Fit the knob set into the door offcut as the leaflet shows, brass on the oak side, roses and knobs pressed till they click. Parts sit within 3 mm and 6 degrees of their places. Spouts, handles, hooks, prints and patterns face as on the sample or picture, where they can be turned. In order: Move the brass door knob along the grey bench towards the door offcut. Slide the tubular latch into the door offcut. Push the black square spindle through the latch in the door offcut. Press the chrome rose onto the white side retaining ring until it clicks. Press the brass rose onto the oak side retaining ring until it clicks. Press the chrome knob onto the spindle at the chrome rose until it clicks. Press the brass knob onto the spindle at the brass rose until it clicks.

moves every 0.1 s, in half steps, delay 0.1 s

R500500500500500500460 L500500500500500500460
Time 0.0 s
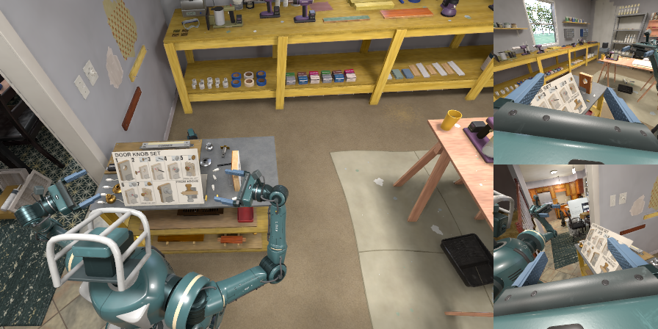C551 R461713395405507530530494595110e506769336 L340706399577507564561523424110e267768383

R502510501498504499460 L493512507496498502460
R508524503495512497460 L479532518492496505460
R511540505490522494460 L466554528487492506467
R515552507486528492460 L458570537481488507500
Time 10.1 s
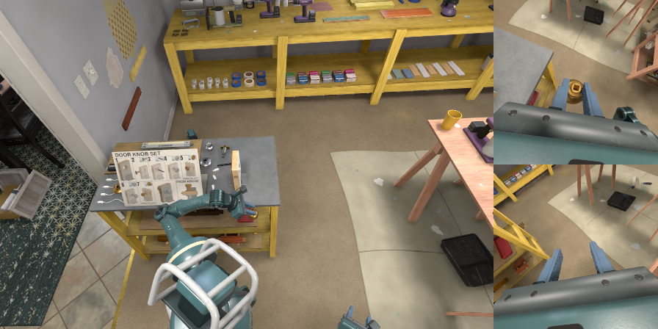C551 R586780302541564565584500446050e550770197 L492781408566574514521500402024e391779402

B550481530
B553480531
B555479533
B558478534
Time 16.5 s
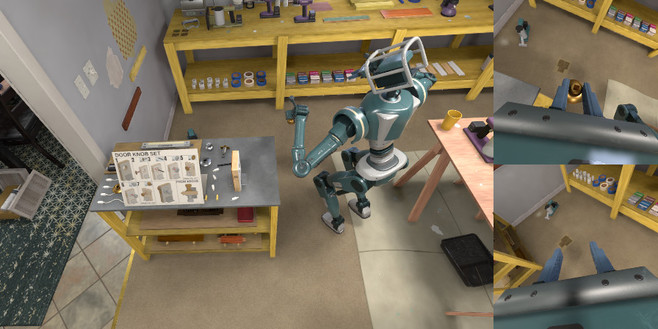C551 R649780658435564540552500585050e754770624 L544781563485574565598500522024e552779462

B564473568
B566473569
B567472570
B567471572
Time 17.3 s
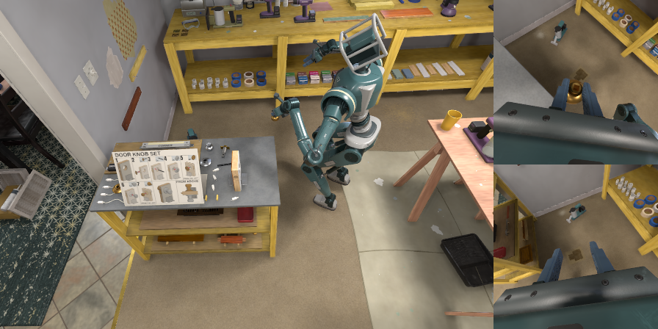C551 R574780699424564509512500599050e684770713 L519781569459574553579500561024e568779481

B570471573
B569471573
B569471573
B569471573
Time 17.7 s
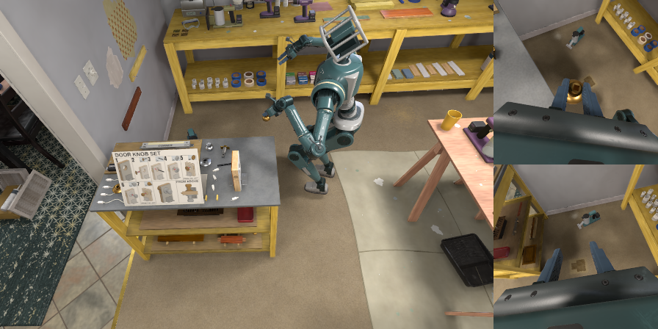C551 R530780707424564492489500599050e634770745 L506781568448574543563500577024e573779493

B568471572
B567472570
B566472569
B565473569
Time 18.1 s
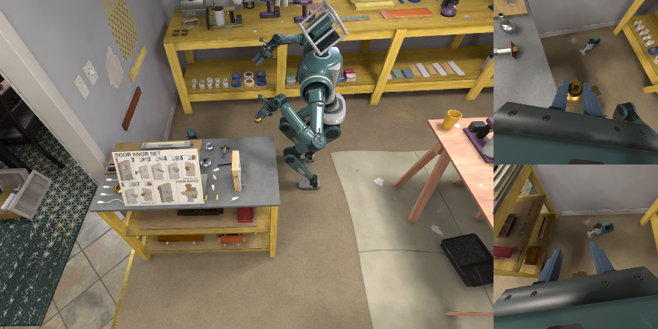C551 R487780706428564475468500595050e580770765 L493781565440574531545500589024e575779506

B564473567
B562474565
B560474563
B558475562
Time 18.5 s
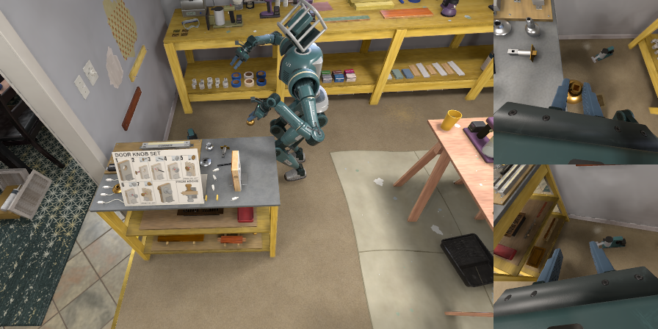C551 R448780696434564461450500586050e527770772 L482781559435574518527500596024e575779518

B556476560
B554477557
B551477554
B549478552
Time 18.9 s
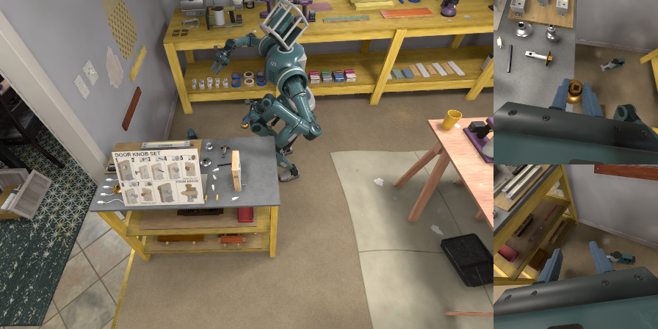C551 R416780681442565451435500576050e481770770 L474781552433574506509500600024e572779528

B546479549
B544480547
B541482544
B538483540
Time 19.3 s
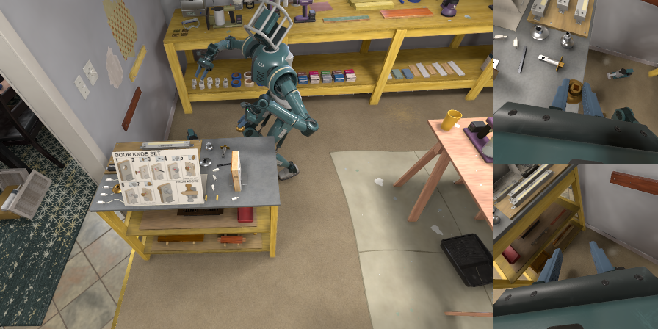C551 R393780664450564443425500566050e444770762 L469781545433574497495500600024e569779535

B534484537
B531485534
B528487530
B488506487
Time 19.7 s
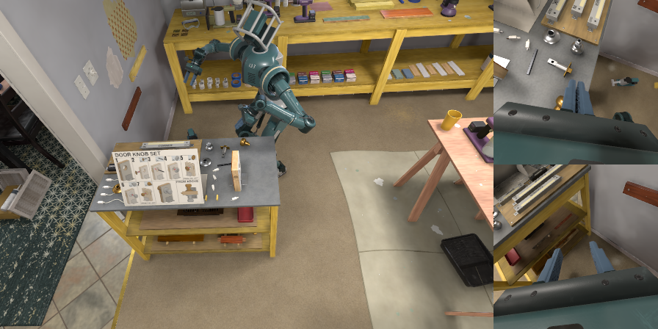C551 R377780651456564438419500558050e418770753 L465781540434574490484500599000e566779541

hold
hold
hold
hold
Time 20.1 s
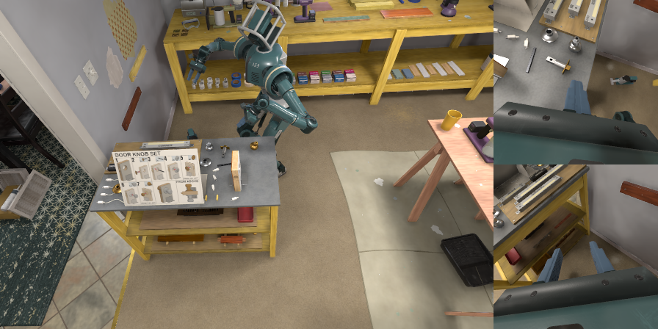C551 R386779657452564440421500562050e430770758 L469781543433574493489500599000e568779539

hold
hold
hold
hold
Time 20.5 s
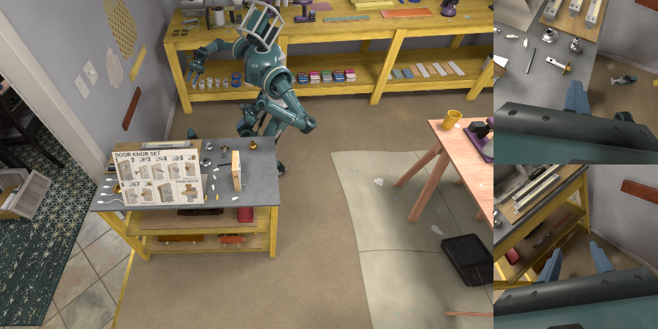C551 R384780657453564440421500562050e429770758 L467781542433574493489500599000e568779539

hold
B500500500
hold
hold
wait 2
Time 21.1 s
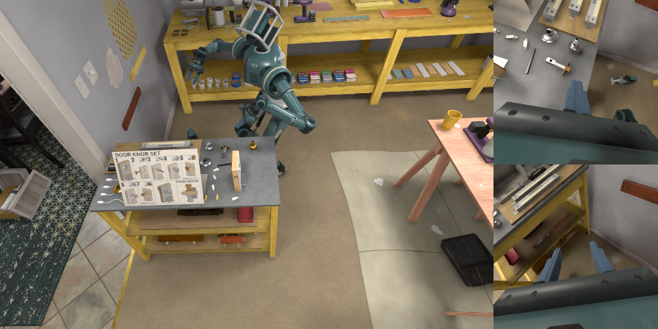C551 R384780657453564440421500562050e429770758 L467781542433574493489500599000e568779539

L484500488500498504540
L468498475498498511540
L459498467499496513540
L456498465498496515537
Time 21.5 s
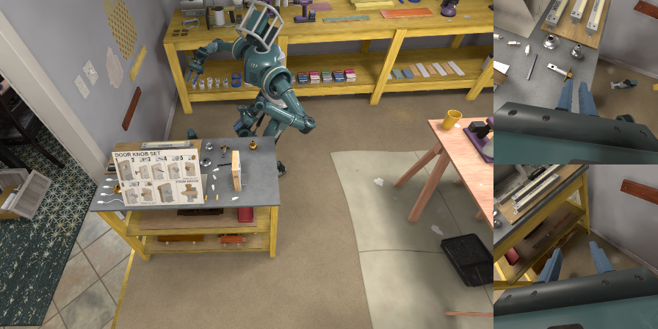C551 R384780657453564440421500562050e429770758 L461781538429570491487500599022e566778537

L461496468499496513500
L472498478499496509500
L486498489499498506500
hold
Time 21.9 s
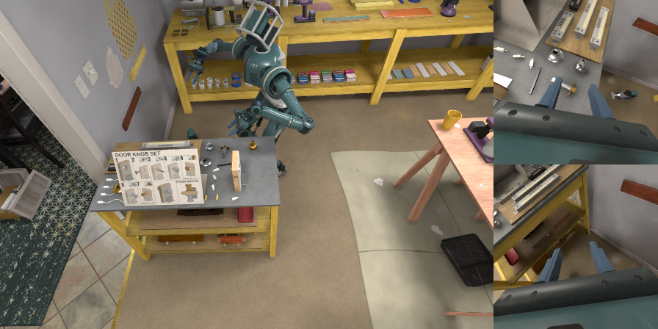C551 R384780657453564440421500562050e429770758 L455781533424564488485500599050e565776536

L500500500
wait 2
B500498504
B501495511
B502490519
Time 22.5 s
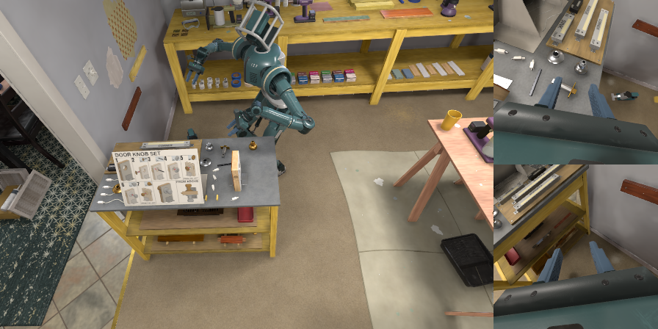C551 R384780656453564439421500561050e428770758 L455781533424564488484500599050e565777536

B502486527
B503482535
B504479542
B506476548
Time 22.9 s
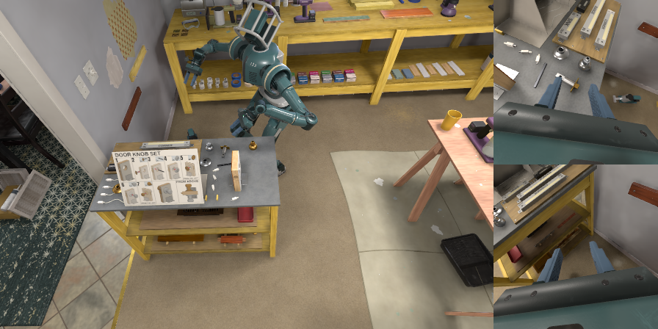C551 R381780651458564436416500555050e417770755 L462781533425564482477500597050e571777545

B506473553
B507470559
B507468564
B508466568
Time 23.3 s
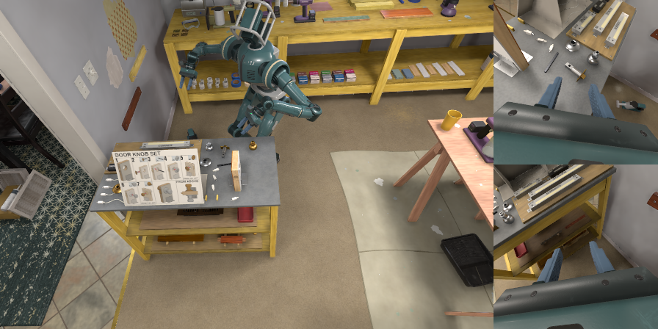C551 R376780638469564430409500541050e395770747 L474781535429564470461500592050e580777564

B509465570
B509464573
B509463574
B509463575
